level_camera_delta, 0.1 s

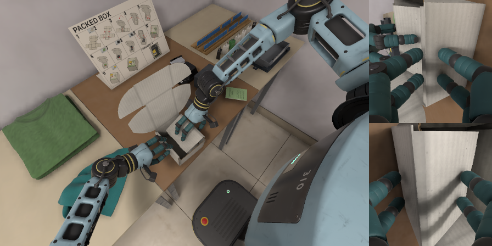R 0 591 307, -33 90 -28, -69 -43 -59, 68, tips 19 -42 131, 19 43 131, -19 42 131, -19 -42 131. L -85 570 235, 66 50 56, -38 87 -33, 16, tips 19 16 131, 19 -16 131, -19 -16 131, -19 17 131. Base. Camera 654, -2 86 51, 100 2 0

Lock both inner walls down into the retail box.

R500503502503500496488t500506500i500494500m500495500r500505500 L501503500499500500485t500500500i500505498m500505499 B500500500
